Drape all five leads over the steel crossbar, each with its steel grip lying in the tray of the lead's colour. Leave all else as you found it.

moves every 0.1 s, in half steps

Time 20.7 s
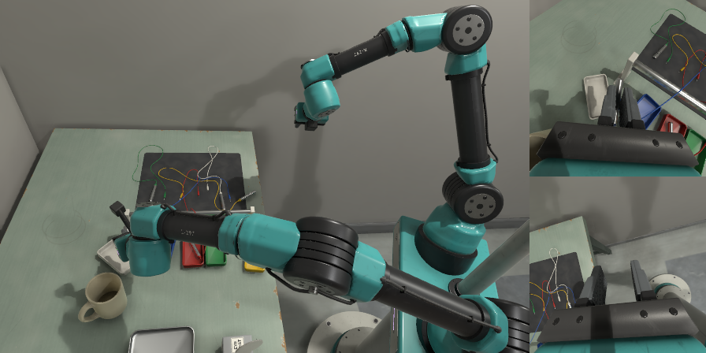C545 R552667481496582557600501507040 L435697381454561564583504556011

L526520503483532492500
L535524510483532492500
L542530516483532492500
L546534519483532490500
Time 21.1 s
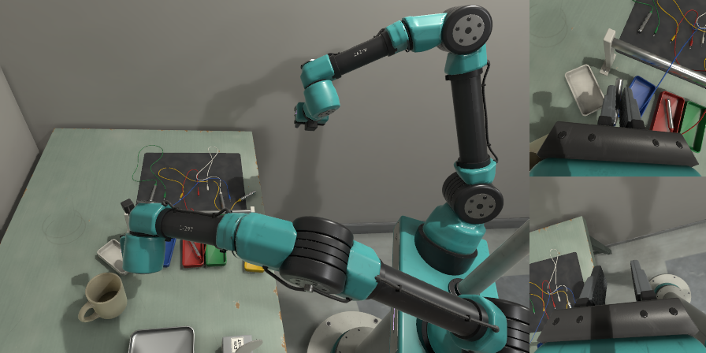C545 R552667481496582557600501507040 L443702383473572564594505533011

L546538519483530490500
L542538518485528492500
L534536515487524491500
L517522508493514495500
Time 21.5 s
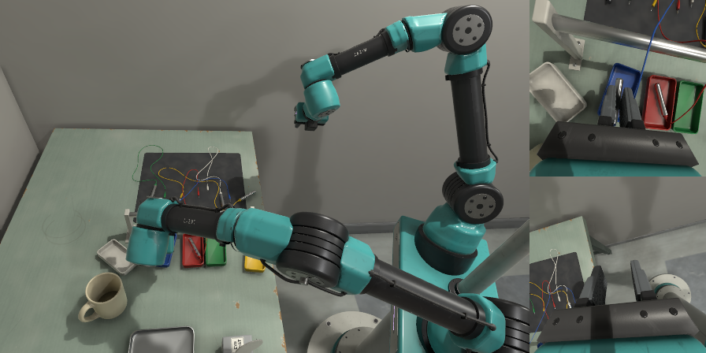C545 R552667481496582557600501507040 L452711386492580559599501513011

L504508504
hold
hold
hold
hold
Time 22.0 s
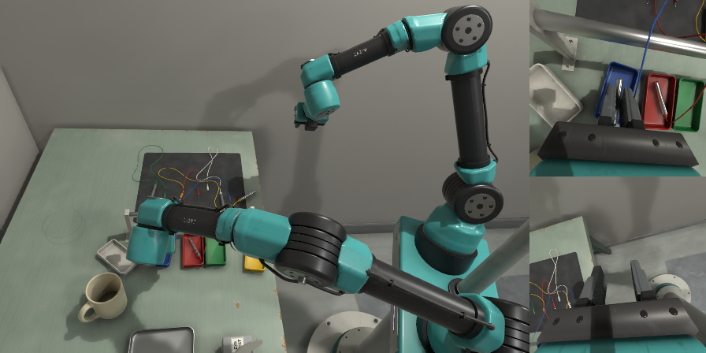C545 R552667481496582557600501507040 L452712387494581559599500511011

L501520508500502500500
L501540514500504500500
L501542512
L499526506500500500510
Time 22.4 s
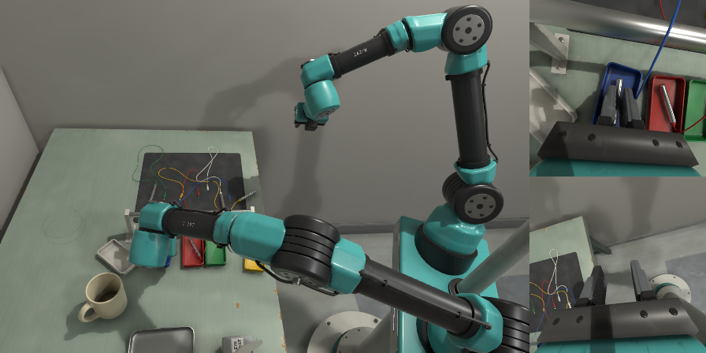C545 R552667481496582557600501507040 L452719389495581559600500509011

L498514502500500500500
L500504500
hold
hold
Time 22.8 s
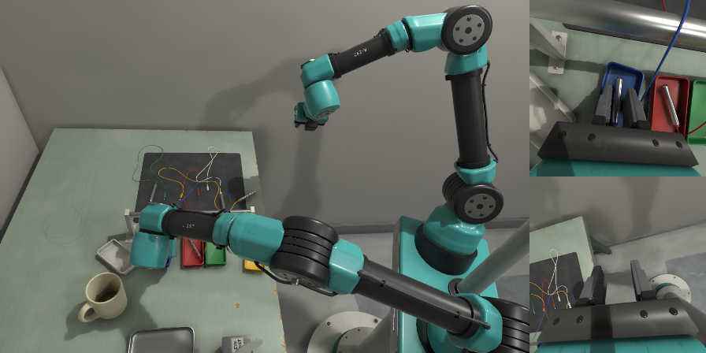C545 R552667481496582557600501507040 L452720389495581559600500509021

hold
hold
L497472488500498500500
L496440478500496500528
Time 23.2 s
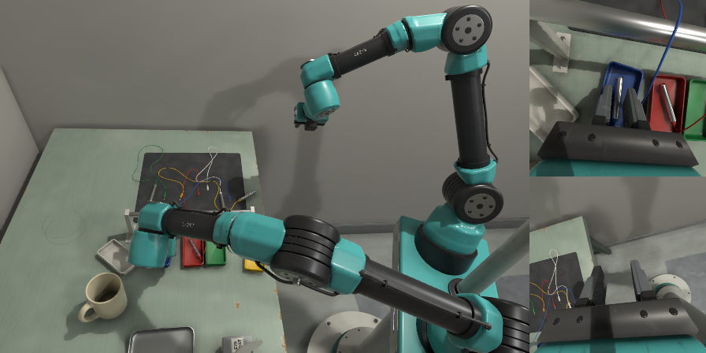C545 R552667481496582557600501507040 L452715388494581559600500510021

L493416473500494502500
L492410479500492502500
L485404492502488502500
L477410510502484502500
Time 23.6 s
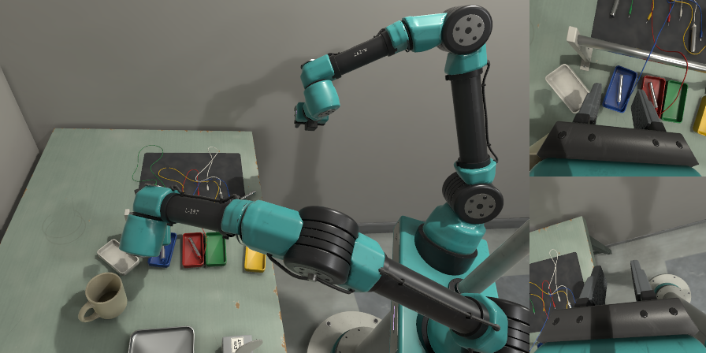C545 R552667481496582557600501507040 L449695384488580559598501518049

L466434544502480504500
L462464574503476506500
L461492591505474508500
L465508592505476508500
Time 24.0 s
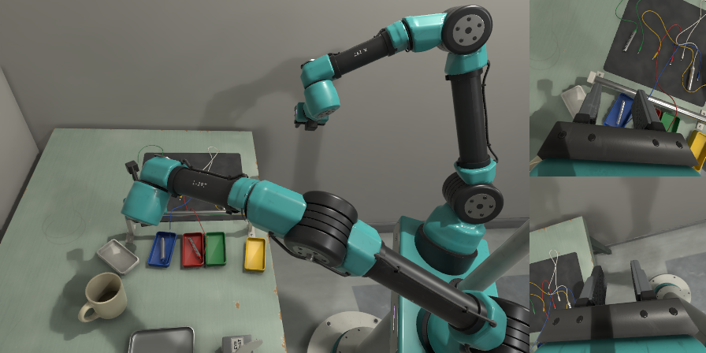C545 R552667481496582557600501507040 L441689400475578557594505535049

R500500500 L470520596503478506500
L474526597503476506500
L478532597505476508500
L480534595505476510500
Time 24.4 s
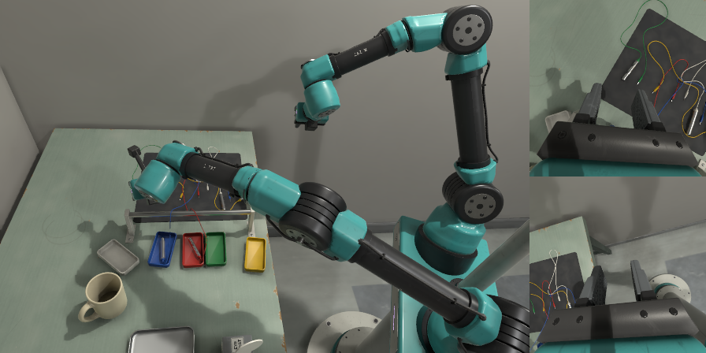C545 R552667481496582557600501507040 L436694421462575554586507551049

L482542592503474510500
L483548586503474508500
L485556566505476508500
L486558544505480506500
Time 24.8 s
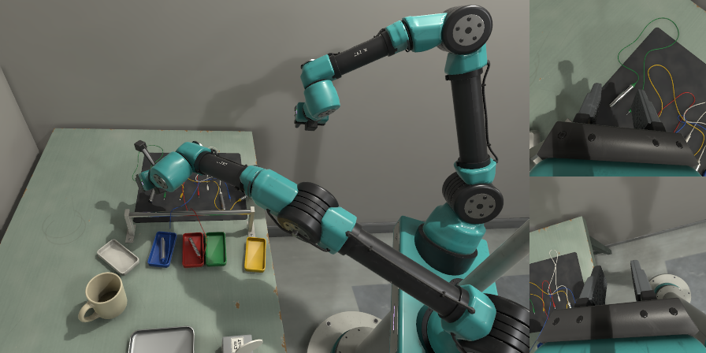C545 R552667481496582557600501507040 L432704437448571548575510566049

L492538521502488504500
hold
L498500500500498502500
hold
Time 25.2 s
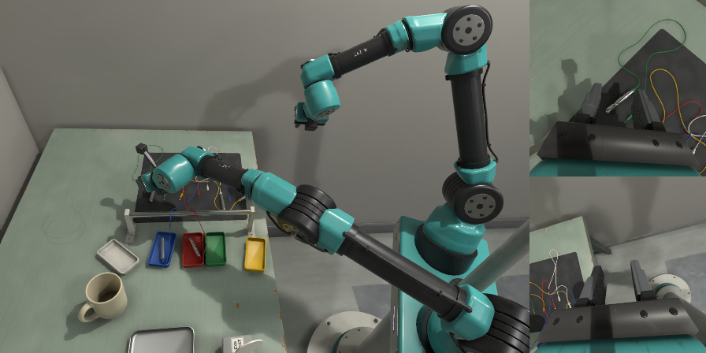C545 R552667481496582557600501507040 L432707439446570546572511569049

hold
L500524502500500500492
L499546506502500498500
L499550506
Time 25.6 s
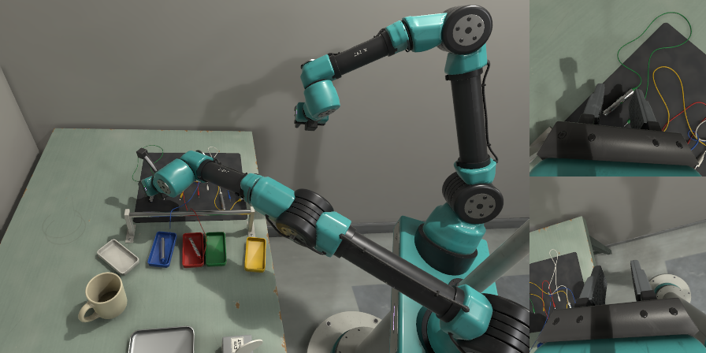C545 R552667481496582557600501507040 L432714440446570546572509569041

L498540504
L498528502
L500522502
L500508500
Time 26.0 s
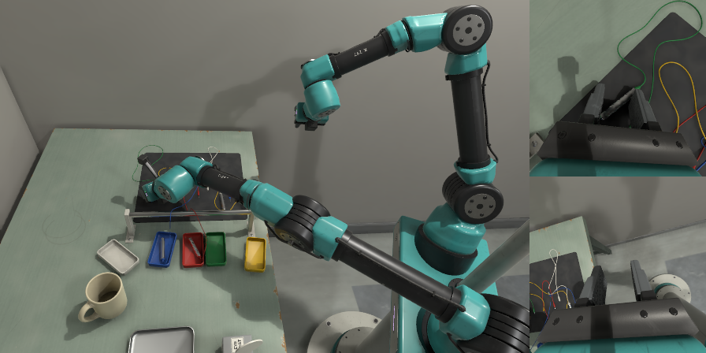C545 R552667481496582557600501507040 L431719440446570546572509569041

L500504500
hold
L500502500500500500460
hold
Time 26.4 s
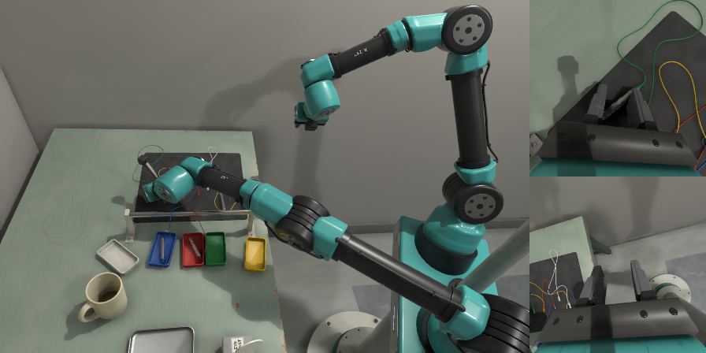C545 R552667481496582557600501507040 L432720440446570547572509569030

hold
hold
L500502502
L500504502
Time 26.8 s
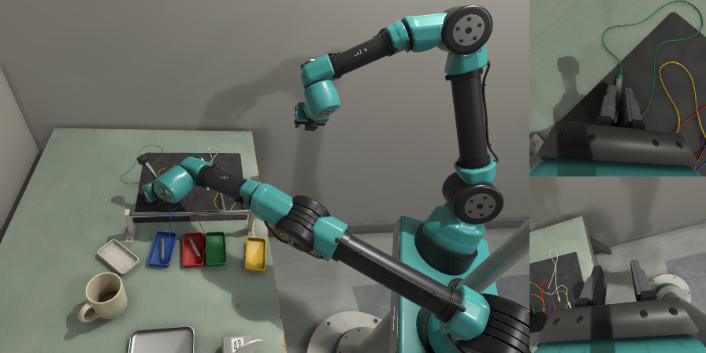C545 R552667481496582557600501507040 L431719440446570546572509569011

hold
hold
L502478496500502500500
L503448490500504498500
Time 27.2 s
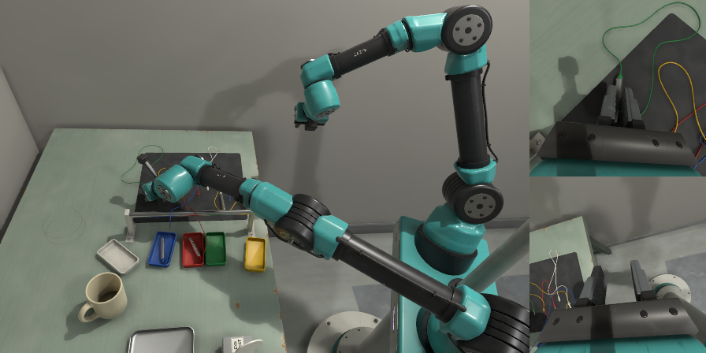C545 R552667481496582557600501507040 L431716439447570547572509568011

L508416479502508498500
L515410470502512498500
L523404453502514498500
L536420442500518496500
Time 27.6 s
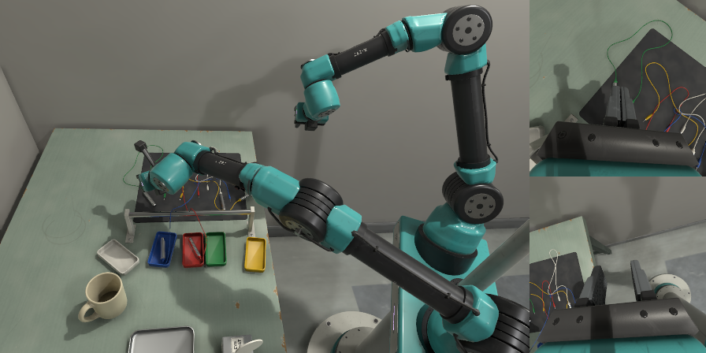C545 R552667481496582557600501507040 L435697432452570552578508562000

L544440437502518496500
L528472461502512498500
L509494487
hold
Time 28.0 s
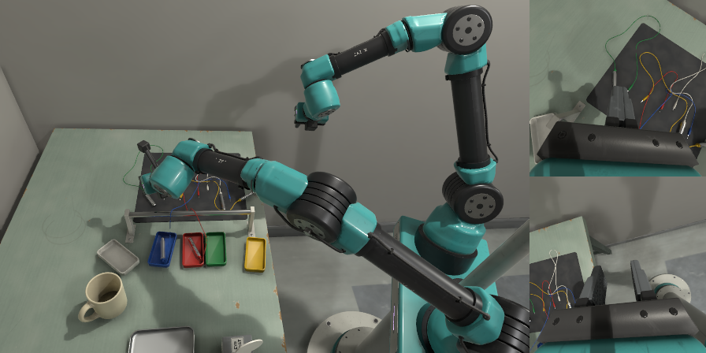C545 R552667481496582557600501507040 L440691425457571556583506556000

hold
hold
L486520516500496498540
L469542531500490498500
L464556540498486498500
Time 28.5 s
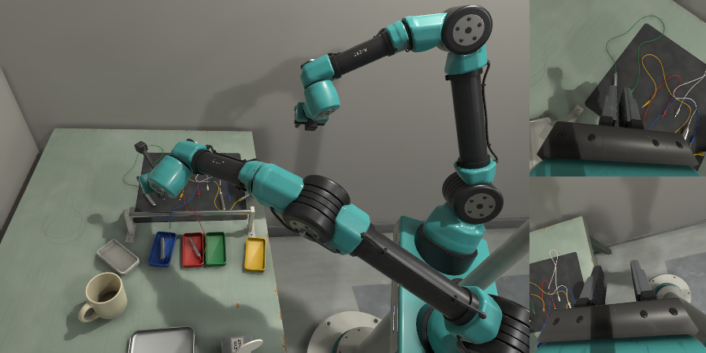C545 R552667481496582557600501507040 L437696428456571554581506559013

L464554540498484500500
L469554533498482500500
L482540516496478500500
L491524507496482500500
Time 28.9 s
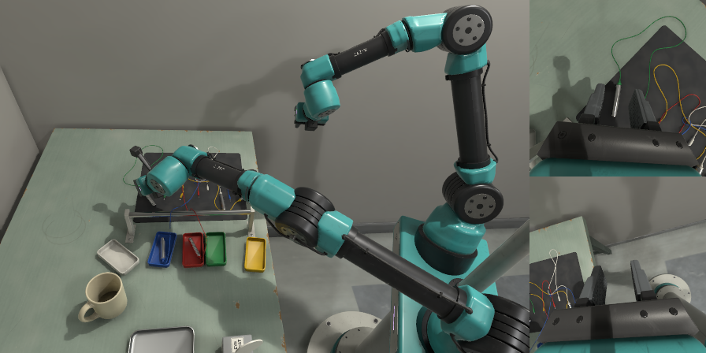C545 R552667481496582557600501507040 L431706434450572548574506567040

L496508504
L498504500500496500500
hold
hold
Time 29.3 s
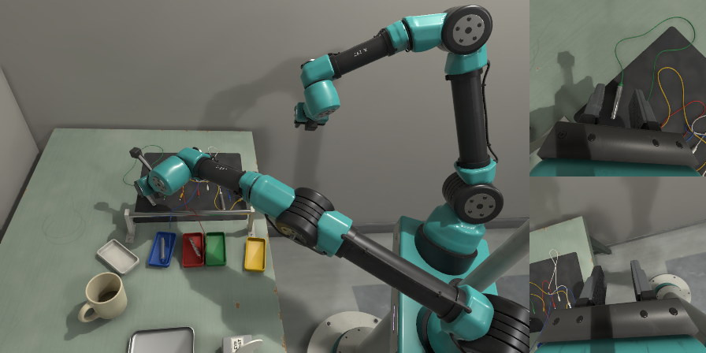C545 R552667481496582557600501507040 L430708435447573543569507572040

hold
L500522502500500500488
L500544504
L498550504
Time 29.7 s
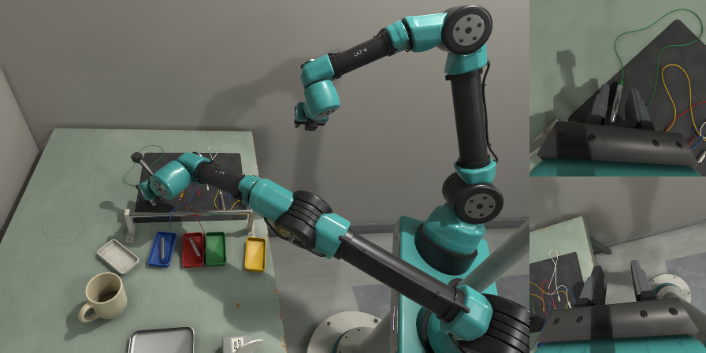C545 R552667481496582557600501507040 L430714435447573543569507572028

L498538502
L500532502
L500520500
L498510500
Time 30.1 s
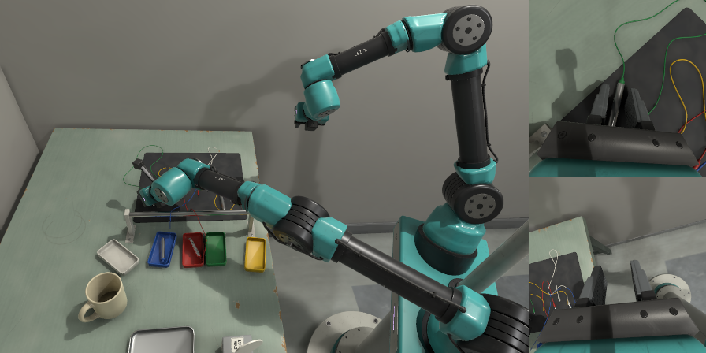C545 R552667481496582557600501507040 L430720435447573543569507572028

hold
L500502500
L500502500500500500472
hold
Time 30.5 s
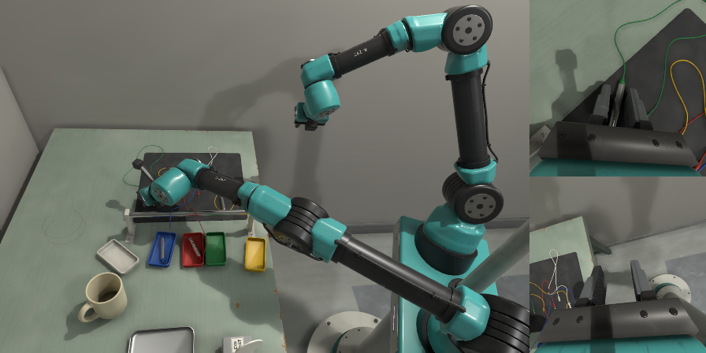C545 R552667481496582557600501507040 L430720436447573543569507572020

hold
hold
L500500500
hold
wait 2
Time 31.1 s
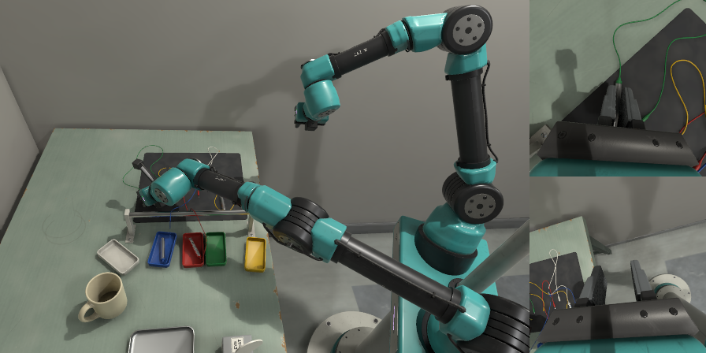C545 R552667481496582557600501507040 L430720435447573543569507572011

L495476492502502502500
L490448481
L487422467502506504500
L487412457502510504500
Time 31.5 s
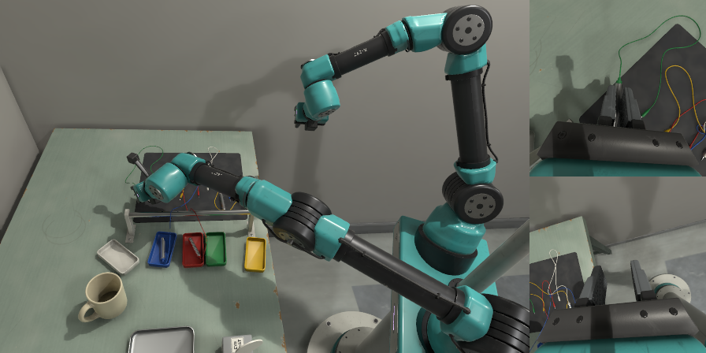C545 R552667481496582557600501507040 L428710432447571546571507570011

L494408442504512502500
L507418437502516502500
L531430428500522500500
L555450426498528498500
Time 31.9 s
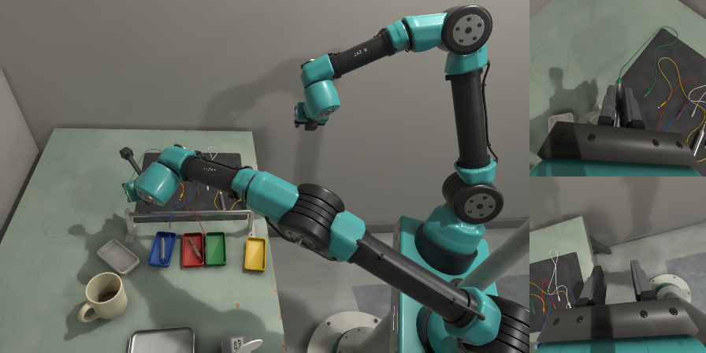C545 R552667481496582557600501507040 L432691416453570554580508559011

L571470426498530498500
L583486431498528496500
L590494436498528496500
L596498442500528498500
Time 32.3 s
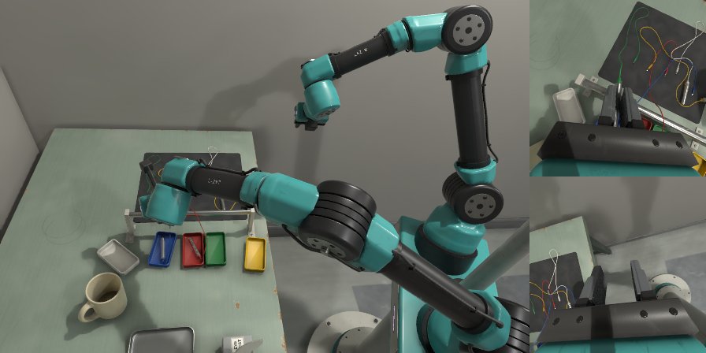C545 R552667481496582557600501507040 L450688401466571562591508541011

L597510448500526498500
L600520453500524498500
L597538464500522496500
L594554474499520494500
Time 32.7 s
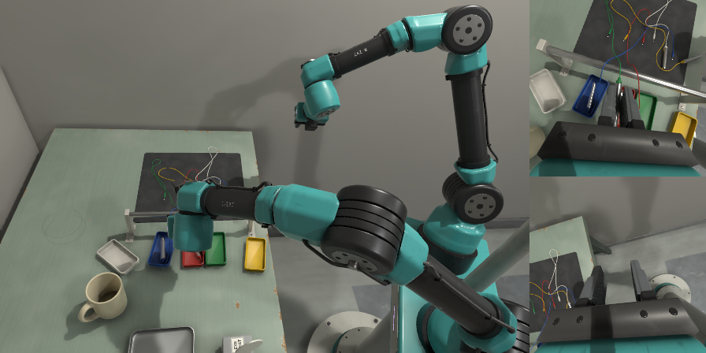C545 R552667481496582557600501507040 L471694392477571567596507525011

L589568487499518492500
L582572491499516490500
L572570496497514490500
L560560500497510492500
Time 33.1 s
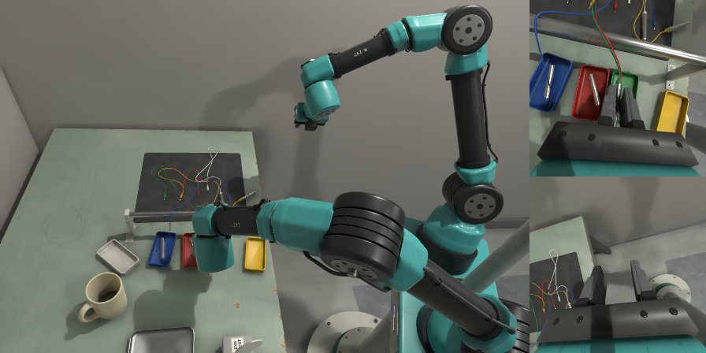C545 R552667481496582557600501507040 L488708390489573568599501515011

L536536500500506496500
hold
hold
hold
